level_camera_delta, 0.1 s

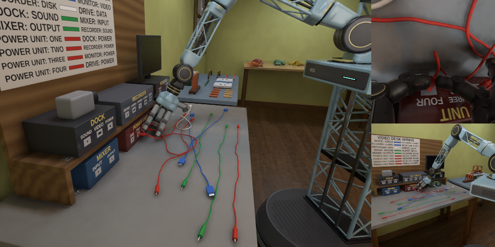R -135 396 1000, -45 88 -15, -1 -17 -99, 5, tips 0 -16 156, 30 99 175, 0 12 159, -30 98 176. Camera 421, 1 35 94, 100 -2 0

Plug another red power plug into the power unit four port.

R491499500501501500495t500518490i500497501m500472482r500499500
